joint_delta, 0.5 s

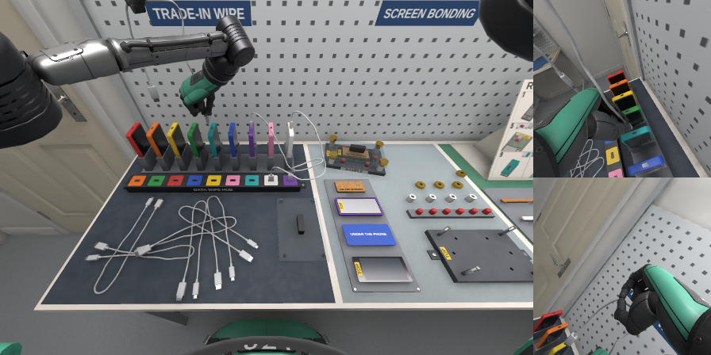R joints 124 4 -94 75 68 -38 54, 558 230 442, 42 38 -82, 62 54 57, 0, tips 18 38 107, 19 51 108, 6 45 64, -10 42 57, -22 41 52. L joints 106 19 -102 71 66 -107 144, 617 171 210, 31 5 -95, 5 -100 -3, 0, tips 15 -38 126, 17 -52 126, 6 -44 67, -10 -42 59, -22 -41 53. Torso joints 285. Base. Head 0 43. Camera 118 0 488, 67 0 -74, 0 -100 0

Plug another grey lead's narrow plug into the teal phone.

Rt500504497i501496497m500500500r500500500l500500500 L489464500441500487511500t500489497i501508497m500500500r500499500l501500500 B500500500
